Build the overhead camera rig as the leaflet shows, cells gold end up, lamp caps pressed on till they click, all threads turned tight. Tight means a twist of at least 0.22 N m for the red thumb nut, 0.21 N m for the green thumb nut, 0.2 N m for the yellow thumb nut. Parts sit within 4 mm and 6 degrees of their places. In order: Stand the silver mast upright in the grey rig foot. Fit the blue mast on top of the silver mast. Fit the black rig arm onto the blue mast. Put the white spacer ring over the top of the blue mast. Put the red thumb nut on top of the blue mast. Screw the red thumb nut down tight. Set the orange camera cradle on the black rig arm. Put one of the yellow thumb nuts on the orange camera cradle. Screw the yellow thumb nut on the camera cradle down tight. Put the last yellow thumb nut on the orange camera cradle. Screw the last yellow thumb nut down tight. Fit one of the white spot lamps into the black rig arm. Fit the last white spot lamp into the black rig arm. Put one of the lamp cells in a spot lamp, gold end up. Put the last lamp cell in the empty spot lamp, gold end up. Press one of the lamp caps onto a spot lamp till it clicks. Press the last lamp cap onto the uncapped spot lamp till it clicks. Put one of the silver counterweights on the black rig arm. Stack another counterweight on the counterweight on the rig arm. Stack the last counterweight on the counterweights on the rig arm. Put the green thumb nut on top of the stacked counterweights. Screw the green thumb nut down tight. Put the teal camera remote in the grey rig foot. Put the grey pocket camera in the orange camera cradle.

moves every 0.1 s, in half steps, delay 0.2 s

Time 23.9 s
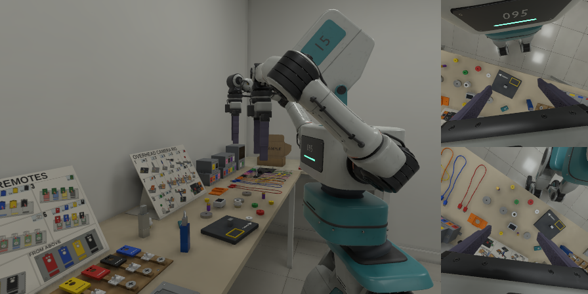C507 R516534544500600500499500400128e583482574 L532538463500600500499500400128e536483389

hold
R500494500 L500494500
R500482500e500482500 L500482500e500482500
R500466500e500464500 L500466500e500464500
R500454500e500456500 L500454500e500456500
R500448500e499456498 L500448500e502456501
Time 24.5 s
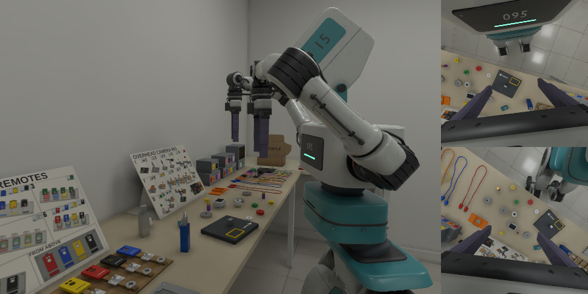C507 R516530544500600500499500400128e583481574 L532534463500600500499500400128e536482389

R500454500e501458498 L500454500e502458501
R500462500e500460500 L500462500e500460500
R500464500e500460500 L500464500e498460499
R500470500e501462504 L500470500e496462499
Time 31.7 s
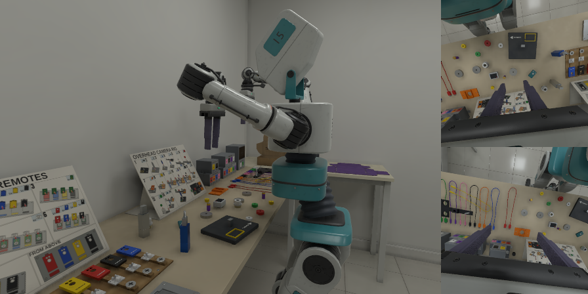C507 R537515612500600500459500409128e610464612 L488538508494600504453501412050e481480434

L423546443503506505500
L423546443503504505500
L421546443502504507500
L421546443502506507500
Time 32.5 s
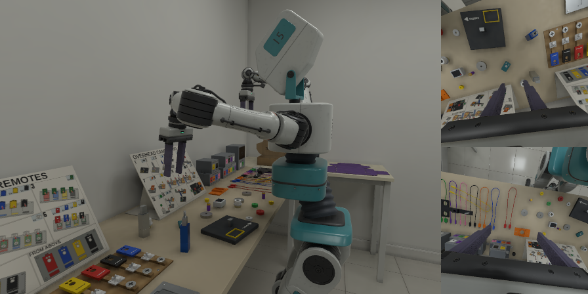C507 R537515612500600500459500409128e610464612 L453559483487599509445500416050e484499407

L432558450503504505500
L447560461
L466556473501502502500
L483542488
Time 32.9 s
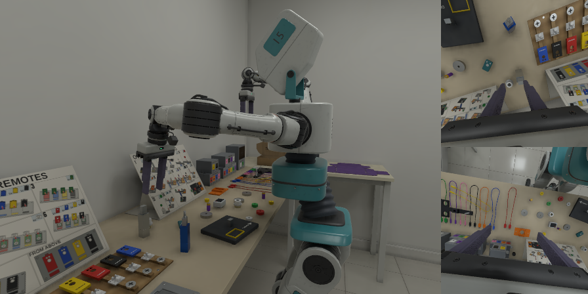C507 R537515612500600500459500409128e610464612 L437571472484598512442500418050e487505400

L494524498
hold
L502502501
hold
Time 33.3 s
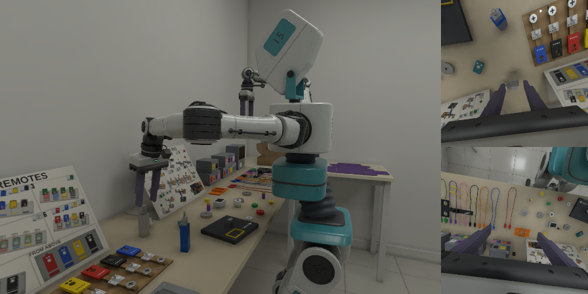C507 R537515612500600500459500409128e610464612 L434579469484598512441500419050e488509399

L500500500
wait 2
L497516503
L494536506
L491550508499498502500
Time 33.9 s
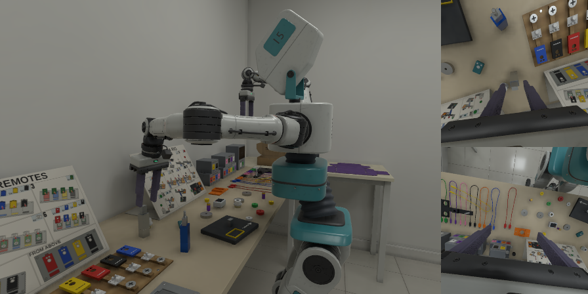C507 R537515612500600500459500409128e610464612 L434579469484598512442500419050e487509399

L489554507
L489558507e489512515
L491556508e489512515
L492546506e492512512
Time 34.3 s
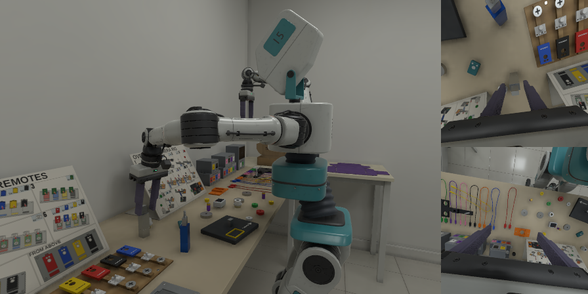C507 R537515612500600500459500409128e610464612 L432589471483598512442500418050e486512401

L494534505500498500460
L495520503500498500460
L498510501502500501460
hold
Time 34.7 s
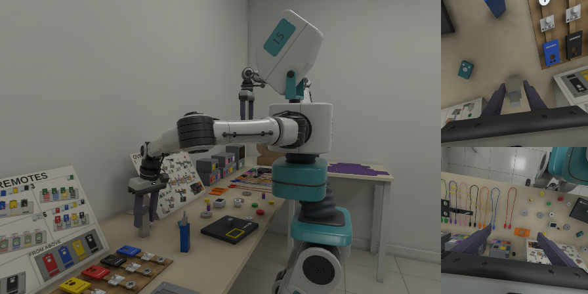C507 R537515612500600500459500409128e610464612 L431599472483598511443500418050e484514405

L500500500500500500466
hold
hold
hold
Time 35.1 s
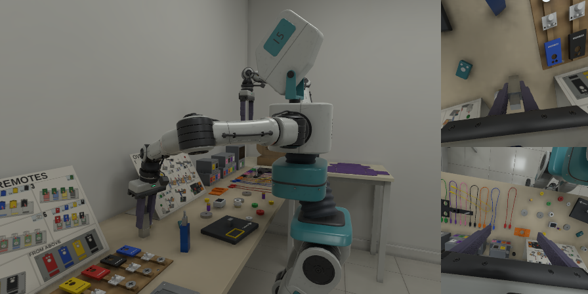C507 R537515612500600500459500409128e610464612 L430601472483598512443500418030e484515405

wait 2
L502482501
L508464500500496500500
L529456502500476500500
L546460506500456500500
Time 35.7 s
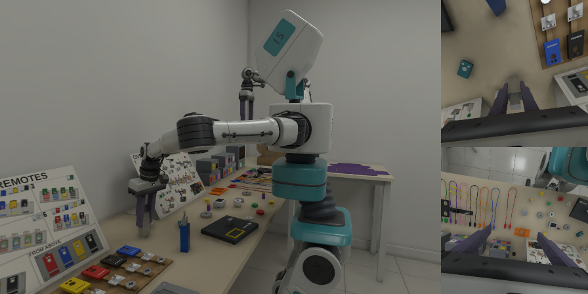C507 R537515612500600500459500409128e610464612 L430598472483598512443500418030e484514405

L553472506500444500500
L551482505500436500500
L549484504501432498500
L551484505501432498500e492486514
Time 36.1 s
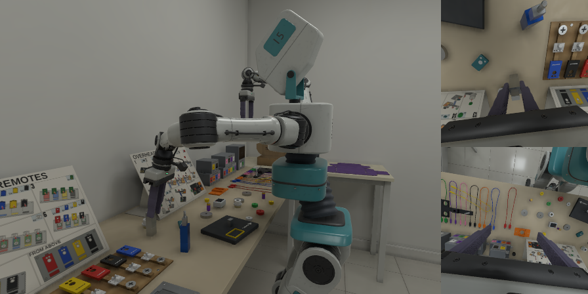C507 R537515612500600500459500409128e610464612 L440591473479598505475500403030e485512402

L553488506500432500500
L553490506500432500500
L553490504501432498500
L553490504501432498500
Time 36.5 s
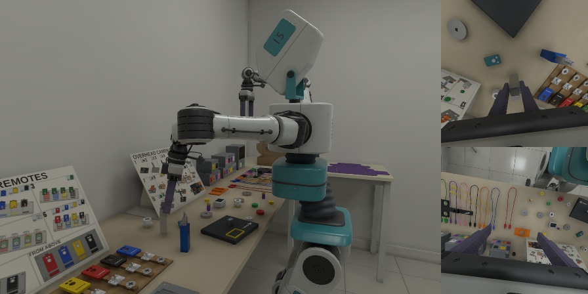C507 R537515612500600500459500409128e610464612 L452588474479598494526500403029e484509405

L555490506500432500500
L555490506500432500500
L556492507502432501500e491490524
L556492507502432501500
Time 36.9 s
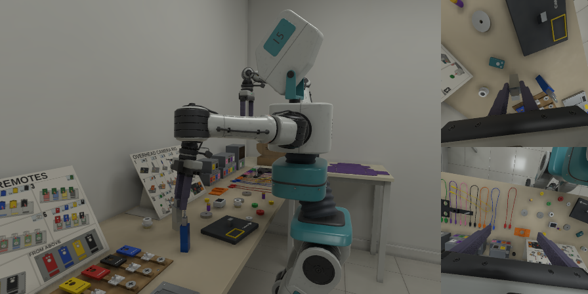C507 R537515612500600500459500409128e610464612 L464586475485598485570500429029e481509411

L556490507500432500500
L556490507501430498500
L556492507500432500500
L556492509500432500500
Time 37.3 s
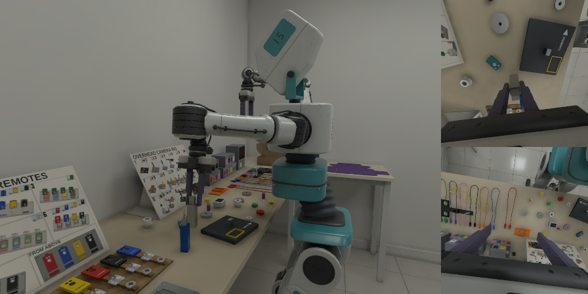C507 R537515612500600500459500409128e610464612 L476584476494598480596500474029e479508415

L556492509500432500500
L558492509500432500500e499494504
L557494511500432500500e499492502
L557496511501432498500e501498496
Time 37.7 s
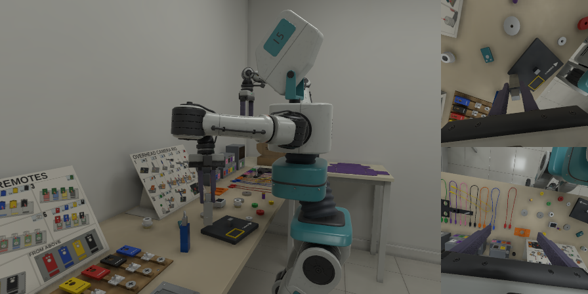C507 R537515612500600500459500409128e610464612 L490582478506598480595501531029e478507418

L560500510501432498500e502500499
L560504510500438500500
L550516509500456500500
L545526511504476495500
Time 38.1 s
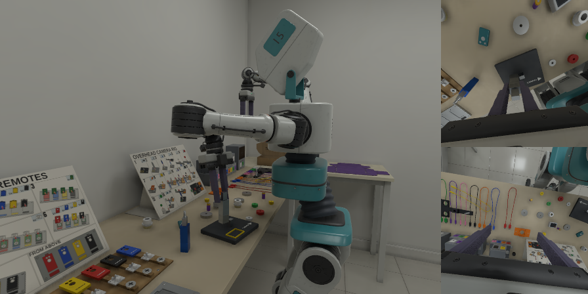C507 R537515612500600500459500409128e610464612 L501582480514598485572501569029e478507417

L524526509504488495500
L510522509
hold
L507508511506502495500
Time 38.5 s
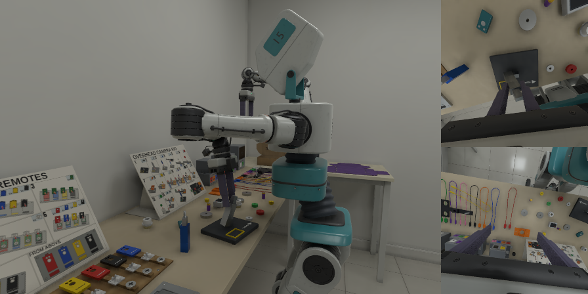C507 R537515611500600500459500409128e610464612 L507586480515598485559503581033e477508419

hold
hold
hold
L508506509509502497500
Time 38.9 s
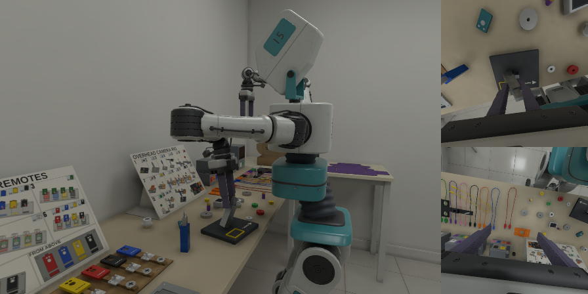C507 R537515611500600500459500409128e610464612 L508587480515598484559504581033e477509420

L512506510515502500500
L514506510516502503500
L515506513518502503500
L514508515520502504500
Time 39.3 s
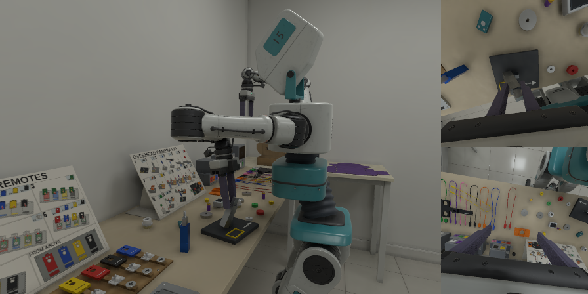C507 R537515611500600500459500409128e610464612 L508587480510599488559504581034e478509418

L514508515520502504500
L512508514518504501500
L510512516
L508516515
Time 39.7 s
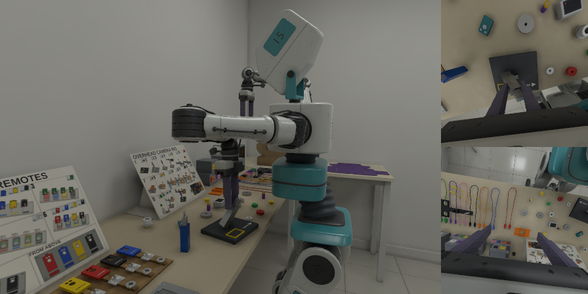C507 R537515611500600500459500409128e610464612 L510587480504600495559502581035e479509415

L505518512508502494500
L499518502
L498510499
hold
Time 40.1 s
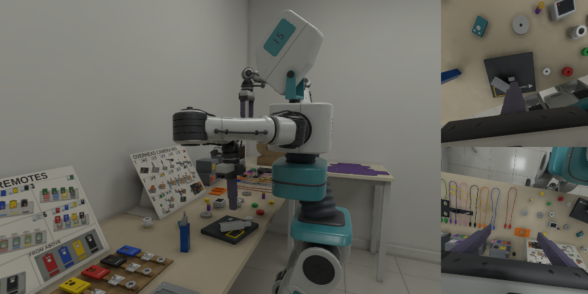C507 R537515612500600500459500409128e610464612 L511590482506600499559497580000e479511413

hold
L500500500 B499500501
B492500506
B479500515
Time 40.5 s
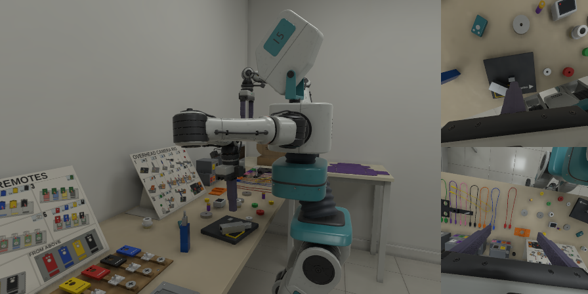C507 R537515612500600500459500409128e610464612 L511591482506600500560497580000e480512413

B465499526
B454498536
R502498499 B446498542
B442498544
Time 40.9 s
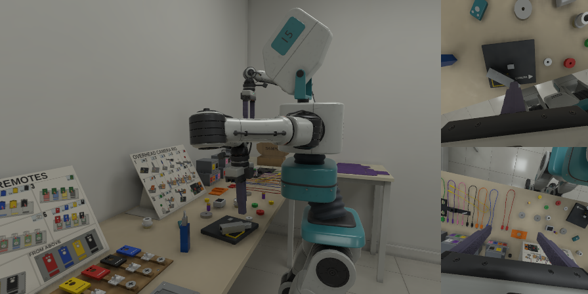C507 R540515604500600500465500406128e613464610 L522591473506600500555496584000e491512405

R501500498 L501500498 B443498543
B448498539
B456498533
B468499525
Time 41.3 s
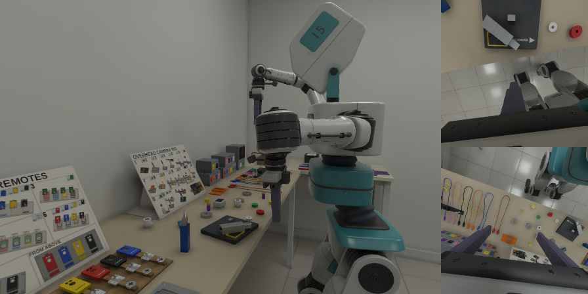C507 R550515588500600500477500403128e620464604 L549591456505600501543496590000e527512384

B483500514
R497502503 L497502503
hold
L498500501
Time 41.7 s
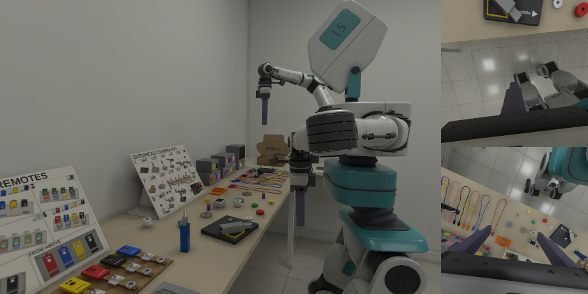C507 R556515581500600500484500401128e626464601 L563591449505600502537497593000e550512374

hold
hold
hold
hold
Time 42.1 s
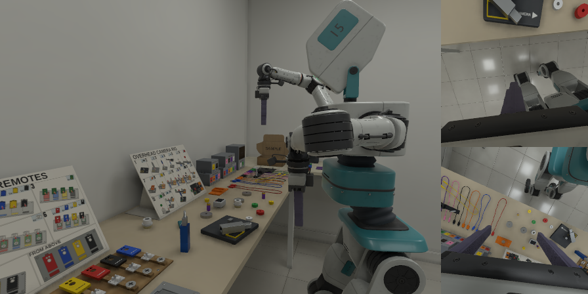C507 R555515582500600500484500401128e626464601 L562591449505600502538497593000e549512375

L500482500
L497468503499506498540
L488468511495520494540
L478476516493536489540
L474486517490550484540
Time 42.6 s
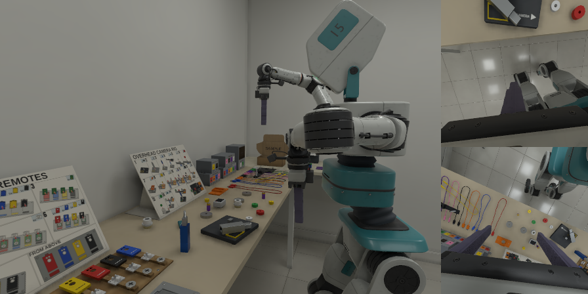C507 R555515582500600500484500401128e626464601 L562587450506600501539497592000e549510375

L474492517488558484529
L472496517486560485500
L469498518483560487500
L470500516480560490500e466492586
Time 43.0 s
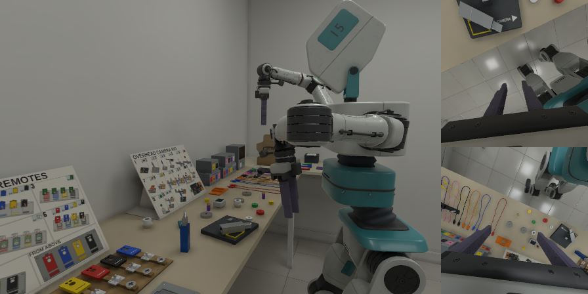C507 R555515582500600500484500401128e626464601 L556584453515598490568497573041e542508386

L468502515481562492500e473492584
L466502517481562494500e479494583
L464502516480560496500e486480588
L461502517479560500500e493464586
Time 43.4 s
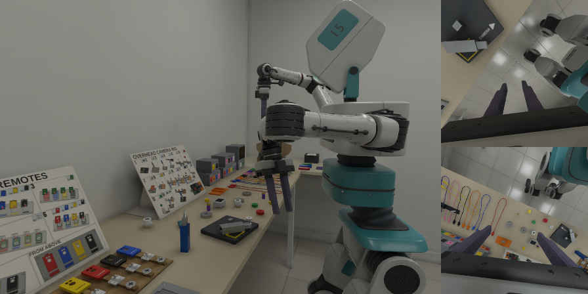C507 R555515582500600500484500401128e626464601 L550584457514594469594498535041e535507404

L461502519479560502500e500454588
L461504519480560504500e505464579
L460504521481560507500e508478569
L460504523481562509500e513472567
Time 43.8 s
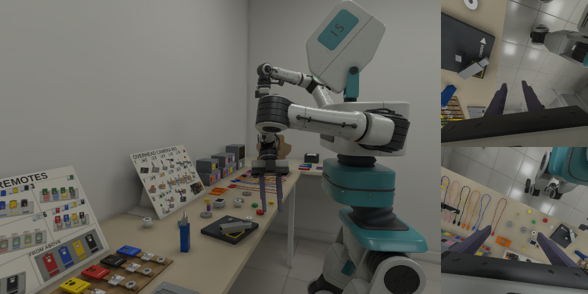C507 R555515582500600500484500401128e626464601 L541584461496587451599498489041e533501424

L457504525482562511500e516472563
L457506525484560512500e514484550
L458508527485560514500
L460510528487560517500
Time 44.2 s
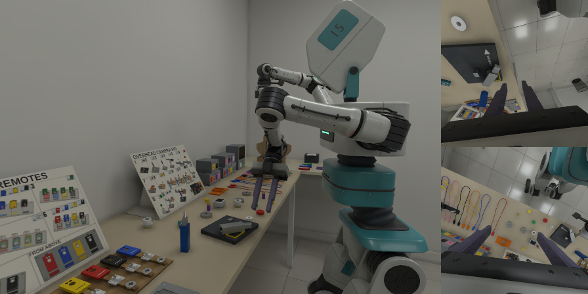C507 R555515582500600500484500401128e626464601 L532585466466578447584499445041e536495439

L464514529489556515500
L472524525494542513500e501518517
L480534517498526508500e497530511
L491530508499512504500
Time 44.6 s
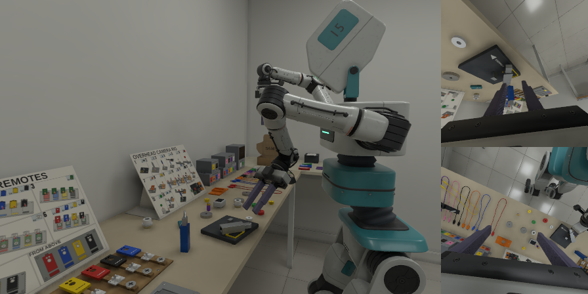C507 R555515582500600500484500401128e626464601 L523587472437567461552499414041e539494447

L497520503
hold
hold
hold
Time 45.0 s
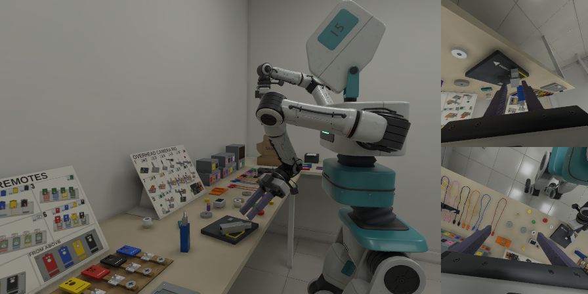C507 R555515582500600500484500401128e626464601 L521593475430564469541500409041e538499450

hold
L500500500
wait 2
L488510490500506500500
L476520482500510500500
L470524482501512498500
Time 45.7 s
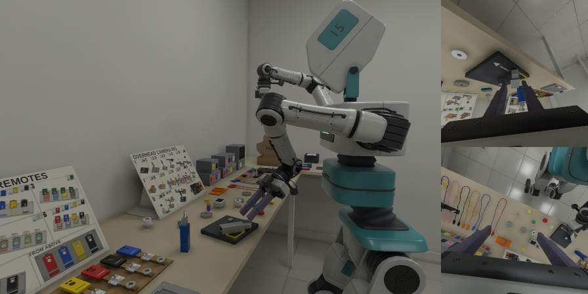C507 R555515582500600500484500401128e626464601 L521594475430564469541500409041e538499450

L469526486501512498500
L470526489500508500500e489522474
L474524490500502500460e487534469
L483516493e491526476
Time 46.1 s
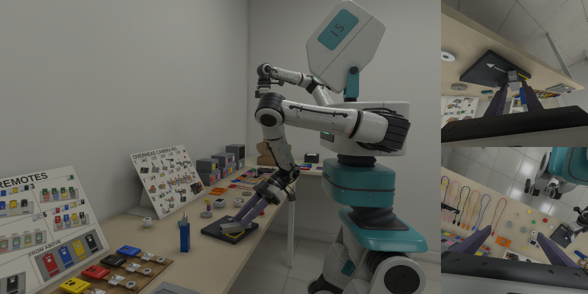C507 R555515582500600500484500401128e626464601 L514599471428565475533500406041e536500445

L490508497e497510491
hold
hold
hold
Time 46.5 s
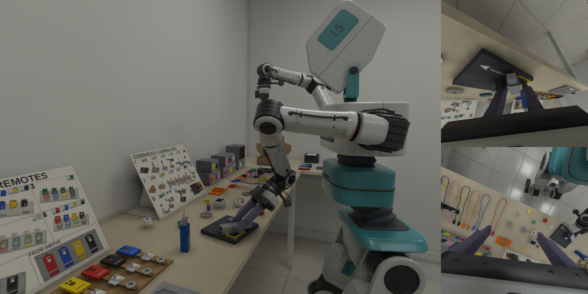C507 R555515582500600500484500401128e626464601 L510603470428565475532500405041e534505440

hold
hold
L515486505
L531474509501502498500
L541468508503506490500
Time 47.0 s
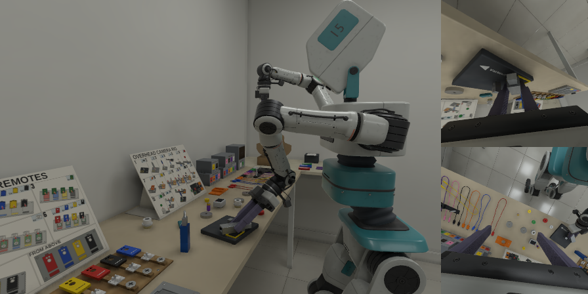C507 R555515582500600500484500401128e626464601 L510603470428565475532500405029e534505440

L548468502506510479500
L547472496508512473500
L545478491507512471500
L543480490507512471500
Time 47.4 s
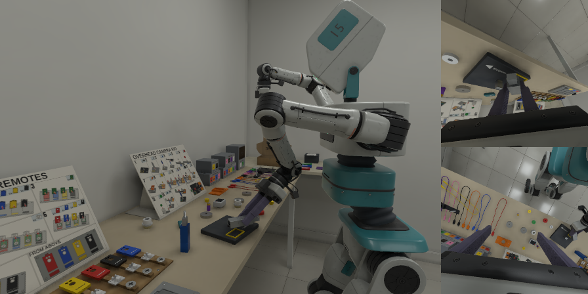C507 R555515582500600500484500401128e626464601 L519596471432571480528500404029e535499436

L543480488507512471500
L544480484505514470500
L545480482505514470500
L544480480503512470500
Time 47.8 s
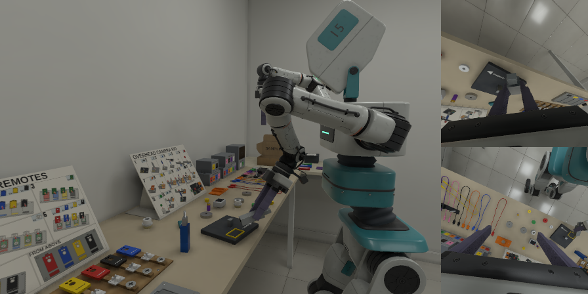C507 R555515582500600500484500401128e626464601 L529592469449585490518500402029e536490420

L544480480503512470500
L544480480503514470500
L544480478501514469500
L542482479500512473500e523494453
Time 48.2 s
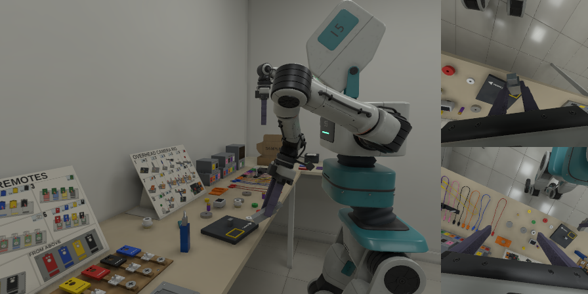C507 R555515582500600500484500401128e626464601 L539587464469595497508500400029e540486403

L537484482500508479500e519494464
L526486485500506487500e514496475
L514490488
L506496494
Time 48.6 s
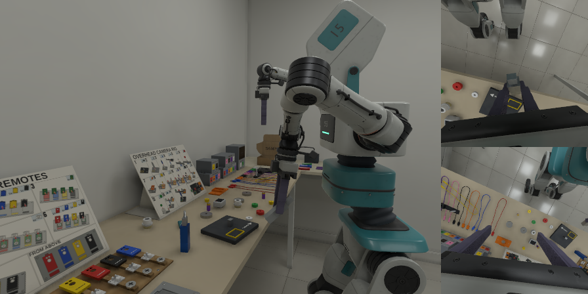C507 R555515582500600500484500401128e626464601 L548583460489599501499500400029e545485392

hold
hold
hold
hold
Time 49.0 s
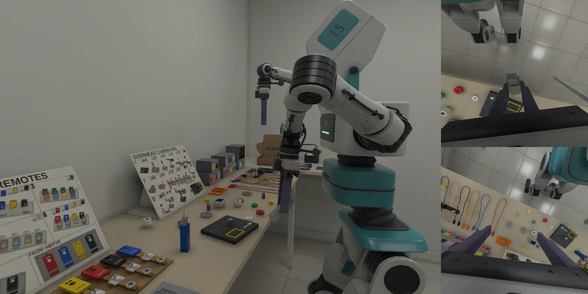C507 R555515582500600500484500401128e626464601 L550582458491600500498500400029e547485389

hold
L499500502
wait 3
B504500497
B514500489
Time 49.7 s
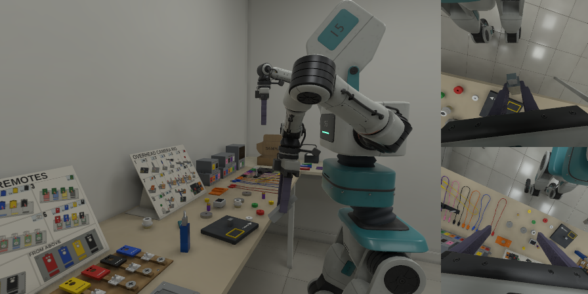C507 R555515582500600500484500401128e626464601 L550582458491600500498500400029e546485390

B528499478
B542499467
R497504503 B552498459
B557498455
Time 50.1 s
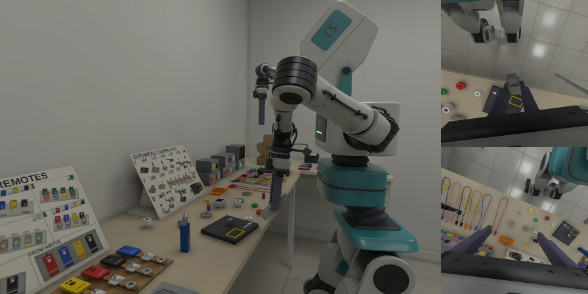C507 R551515588500600500477500403128e622464603 L538582466491600501491500400029e530485397

L499500502 B558498455
B555498457
B548498462
R502498501 B537498470
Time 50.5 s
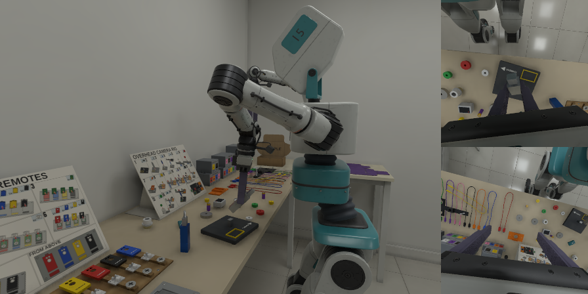C507 R542515603500600500466500406128e617464608 L514582482491600502479500402029e503485413

B523499481
B509500492
R501498496
R501498496 L501498496
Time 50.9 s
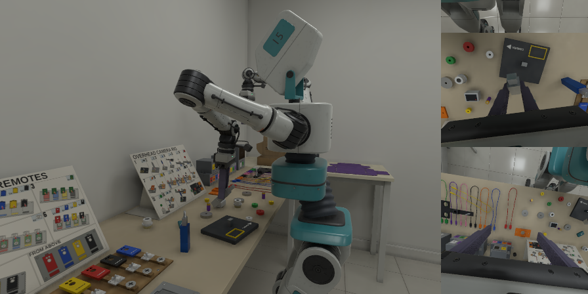C507 R538515613500600500458500409128e612464612 L501582495492600502472500404029e480485429

hold
hold
hold
hold
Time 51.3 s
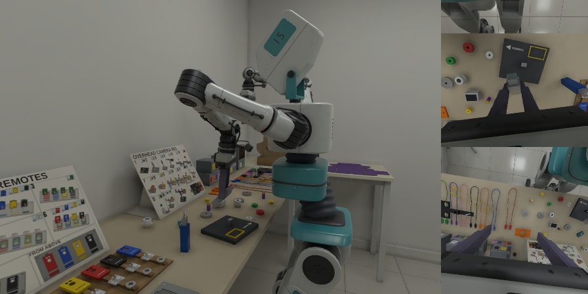C507 R538515612500600500458500409128e612464612 L501582494491600503472500404029e480485429

L504498493498504493500
L508496488496506486500
L509496484492510477500
L512496481490514472500
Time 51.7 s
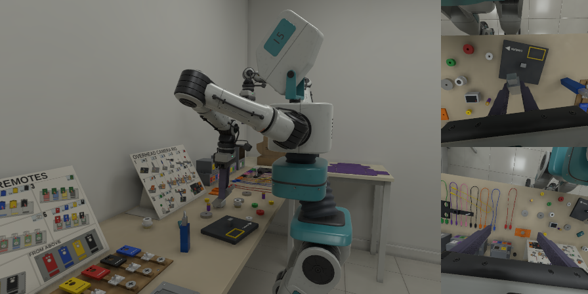C507 R538515612500600500458500409128e612464612 L502582493495600502470500405029e480486428

L512496481488514469500
L512496481487514469500
L512496481486514471500
L512496481486514471500
